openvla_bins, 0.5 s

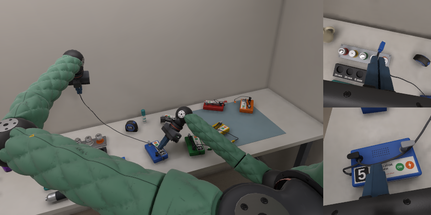R -5 205 1168, -57 80 16, -44 -46 77, 0. L -409 -82 1118, -17 57 80, 96 -9 27, 1. Camera 845, -8 -84 -54

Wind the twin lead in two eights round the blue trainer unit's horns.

128 128 128 128 128 128 1 97 128 47 124 127 128 1
